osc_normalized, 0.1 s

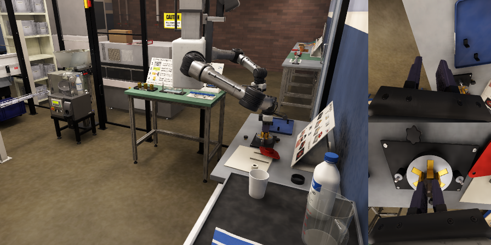R 480 -101 86, 0 0 -100, -1 -100 0, 13. L 441 259 179, 0 -1 -100, 82 -58 1, 30. Camera 276 -1651 746, -17 91 -39, 98 19 1

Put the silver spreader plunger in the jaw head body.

[0.000, 0.000, 0.000, 0.000, 0.000, 0.000, 0.32, 0.000, 0.000, 0.000, 0.000, 0.000, 0.000, 0.36]
